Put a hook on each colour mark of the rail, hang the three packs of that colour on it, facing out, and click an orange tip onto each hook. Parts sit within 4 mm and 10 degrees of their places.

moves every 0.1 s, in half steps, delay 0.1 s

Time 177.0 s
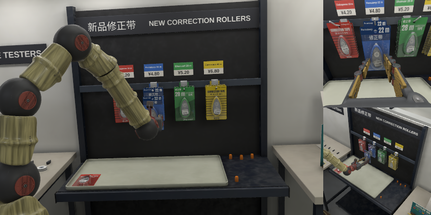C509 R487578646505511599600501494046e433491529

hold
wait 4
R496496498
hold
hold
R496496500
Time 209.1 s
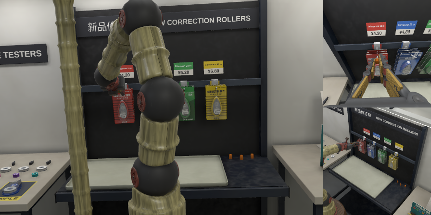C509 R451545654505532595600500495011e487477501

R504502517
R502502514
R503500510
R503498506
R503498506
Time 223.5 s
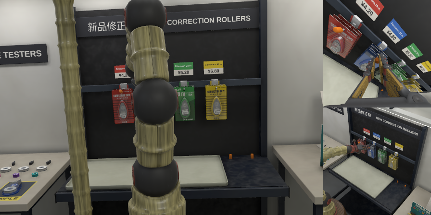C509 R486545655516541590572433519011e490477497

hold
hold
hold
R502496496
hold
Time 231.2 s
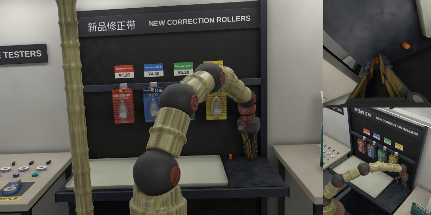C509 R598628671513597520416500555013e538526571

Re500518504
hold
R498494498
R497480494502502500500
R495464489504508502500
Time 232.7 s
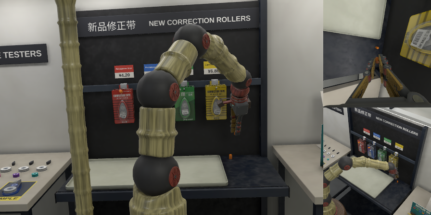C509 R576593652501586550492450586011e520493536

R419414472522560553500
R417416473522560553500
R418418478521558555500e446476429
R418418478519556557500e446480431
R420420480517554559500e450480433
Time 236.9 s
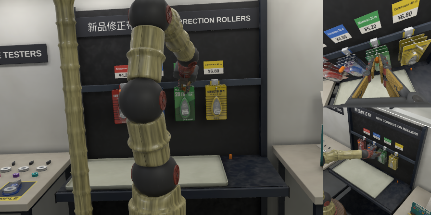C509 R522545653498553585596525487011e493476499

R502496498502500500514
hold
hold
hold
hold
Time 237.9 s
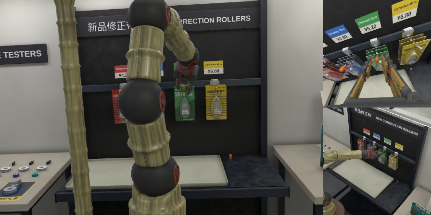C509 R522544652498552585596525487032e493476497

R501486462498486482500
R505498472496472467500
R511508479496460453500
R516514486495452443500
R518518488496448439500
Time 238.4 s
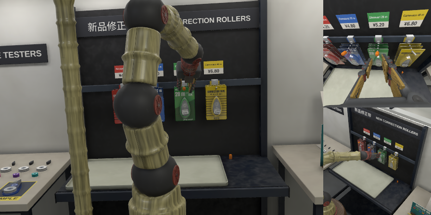C509 R523543644494555583600498509032e491477492

R519520490498444437500
R523522493500444437500
R525524495499442439500
R525524497499442439500
R527526497501440442500
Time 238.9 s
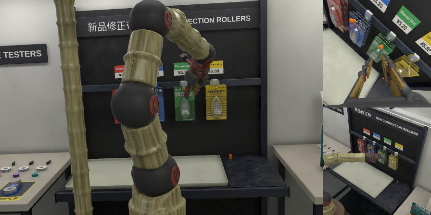C509 R528549643485562577568450553032e493480497

R527526497501440442500
R529528498503438444500
R526528499503438446500
R528532501505436446500
R530528502507434446500
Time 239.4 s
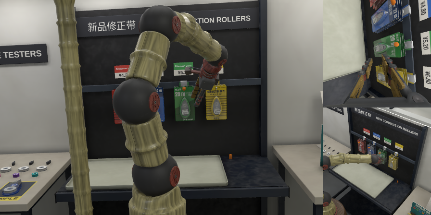C509 R535557643478570568501430572032e499483506

R530530502506434448500
R532532502506434450500
R532532504508432453500
R532534504508430455500
R534536504507430457500
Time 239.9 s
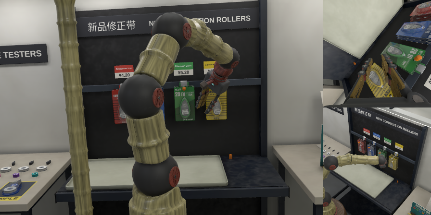C509 R543566644471577557434441546032e507487517

R535536506509428459500
R535538506511426461500
R535540508511426463500
R537540511512426465500
R541542513512424465500
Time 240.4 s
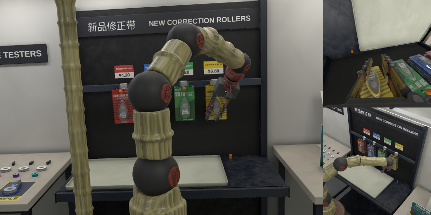C509 R552577646466583543406468487032e517494530

R542546515512424469500
R544550520514424471500
R544550522513430475500
R542550521511436479500
R539548525508454487500
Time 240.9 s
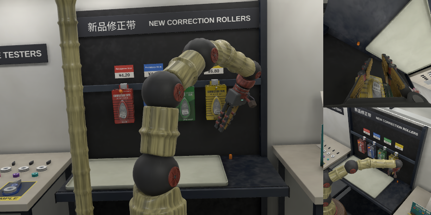C509 R564590651463588529430494428032e529505545

R539550529507470493500
R542558537504486497500
R546564548
R540566551
R530558548
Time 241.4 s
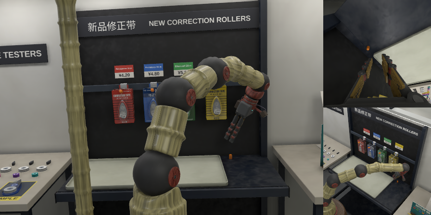C509 R575605662461589524446499416032e540521559

R516542536
R505526525
R498512514
R497506508
hold
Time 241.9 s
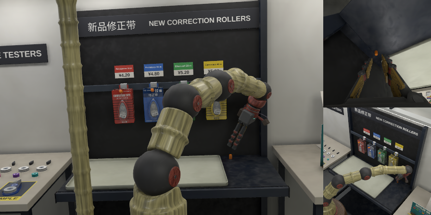C509 R578615669461589524446499416032e545532567

hold
hold
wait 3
R496496500
R494496499
hold
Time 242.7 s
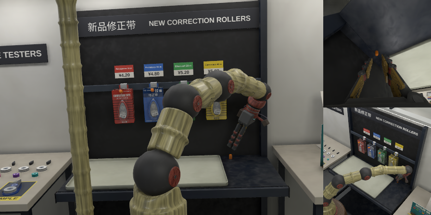C509 R578615670462589525445500416032e545533568

Re500520504
hold
hold
R494510501
R489528505
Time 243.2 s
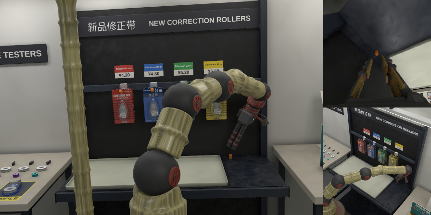C509 R578615670462589525445500416032e545533568

R487540508
R489538507
R490532503
R492526501
R494516501
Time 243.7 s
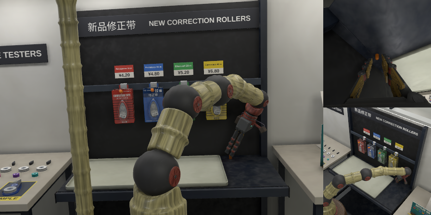C509 R576625672461589525445500416032e544537570

R496508500500500498468
R496500500
Re503520508
R498496498
hold
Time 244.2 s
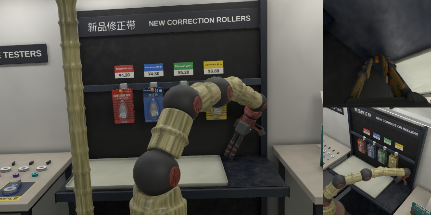C509 R575627672462589525445500416032e544538570

hold
hold
hold
hold
hold
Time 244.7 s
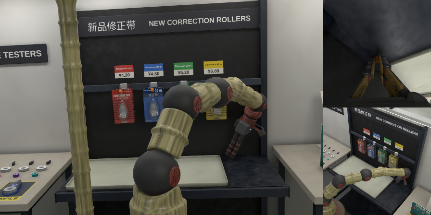C509 R575628672462589525445500416012e544539570

hold
hold
R498494498
R497482494
R496468483
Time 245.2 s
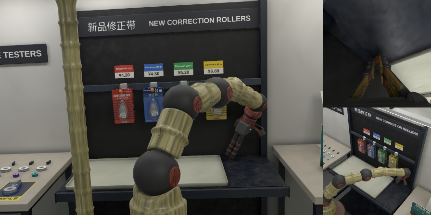C509 R575628672462589525445500416011e544539570

R494452455
R489442426
R485428407
R480422403
R478424417
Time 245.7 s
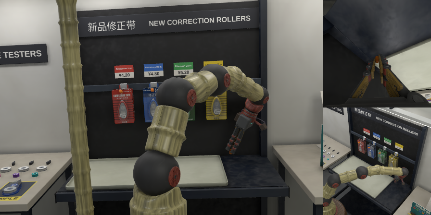C509 R574616659463589526445501417011e540524559

R480430435496496498500
R480434449492488485500
R481432455486478466500
R479428459480468449500
R478424463477460439500
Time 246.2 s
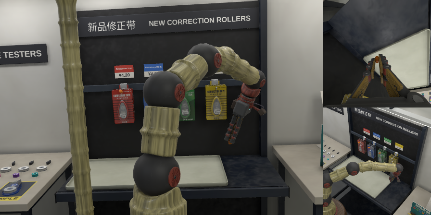C509 R569599643471594520451504413011e529508546

R481426471478454435500
R485430478478450435500
R486434484478448437500
R487438488477446439500
R487440490479444439500
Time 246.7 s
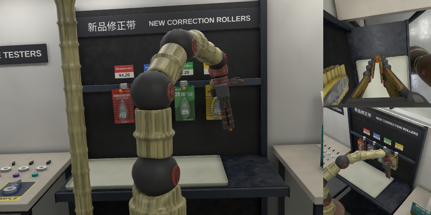C509 R565582636521598501492503400011e511497539

R489442493479442441500
R488442497477440443500
R488446499476440447500
R488450501476440449500
R490450499474440448500
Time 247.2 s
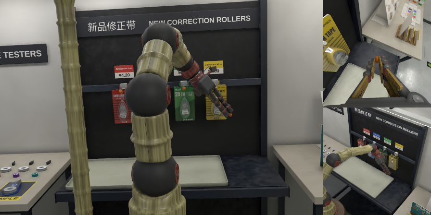C509 R562568634565576507538476411011e498492528

R490450499474438450500
R488452501474438452500
R488454501472440452500
R490456501470440452500
R490458503469440454500
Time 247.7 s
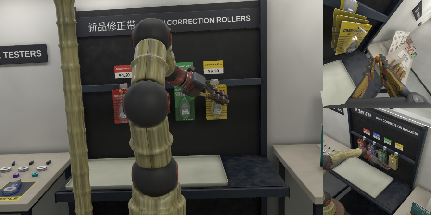C509 R559556635581547535558437449011e493490511

R490458503467440456500
R490460503467440454500
R490462503467440454500
R490466503467444456500
R492468503467450460500
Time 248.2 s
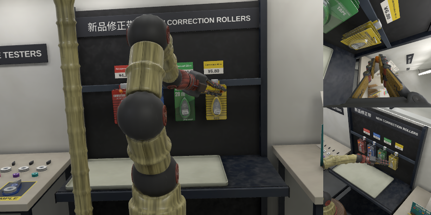C509 R556547636570529566538408500011e491489494

R493474505472458466500
R497482508477466471500
R499488510484476480500
R499492510492486487500
R499494510497492494500
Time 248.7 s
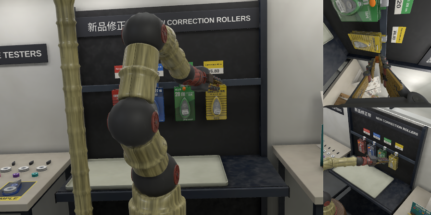C509 R554542638552528581505405530011e489488487

R501496508
hold
hold
hold
hold
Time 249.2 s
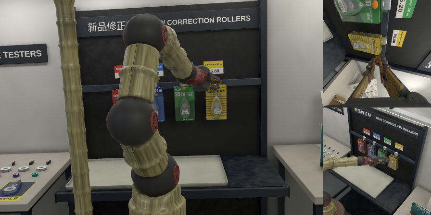C509 R554542640550528582501405532011e490489488

R500498498
R501500506
R502504518502500500500
R502508529
R502512531
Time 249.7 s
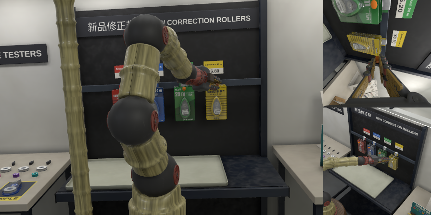C509 R554542643550528582502405531011e490489490

R503508527
R503504521
R502502516
R502502514
R502502512
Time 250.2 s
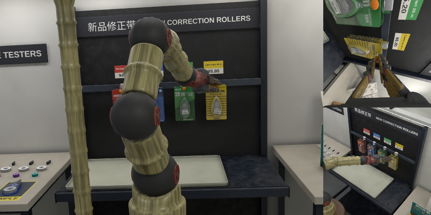C509 R555545650550528582501405531011e492491497

R501502508
hold
R501498504
hold
hold
R502498502
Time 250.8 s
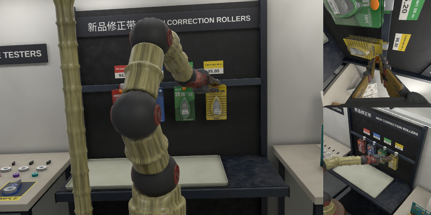C509 R555545651550528582501405531011e493491499

R500496500500498500515
R500496498
hold
hold
hold
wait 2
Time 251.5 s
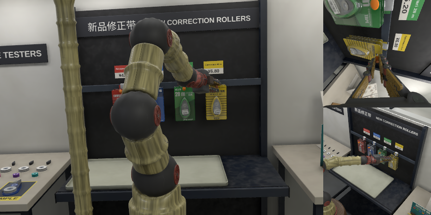C509 R555545651550527582501405531011e493491498

hold
hold
hold
R501496494500500500506
R496492481
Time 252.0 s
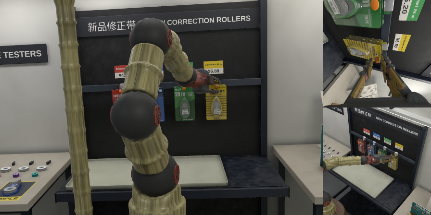C509 R555545651549528583501405531026e493491498

R491486463500500500540
R488482438
R490484420
R493486410
R495484407
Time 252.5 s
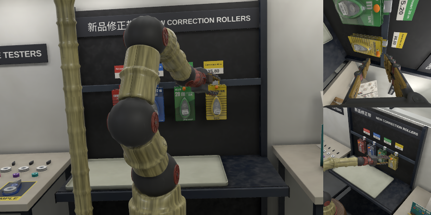C509 R552543640549527583501405531051e489490487

R497484409
R498482415
R498486433
R500488452
R501494472
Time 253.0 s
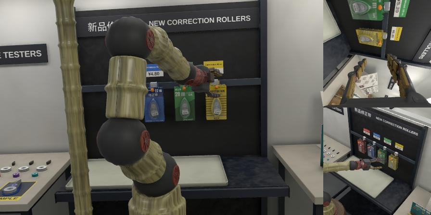C509 R551539618549527583501405531069e481492467

R502496484
hold
hold
hold
R500496496
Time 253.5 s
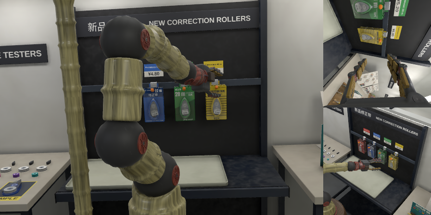C509 R551538615549528583501405531069e479491464

hold
hold
hold
hold
R504498499
hold
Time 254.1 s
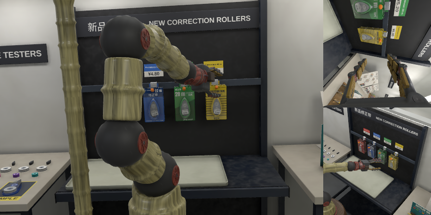C509 R551538614549528582501405531069e479491464

R504496497
hold
hold
hold
hold
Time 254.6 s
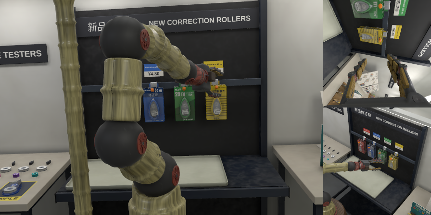C509 R552538614549528583501405531069e479491464

hold
hold
hold
hold
hold
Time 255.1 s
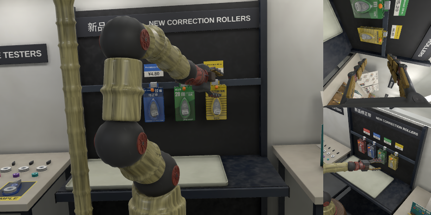C509 R552538614549528582501405531069e479491464

done
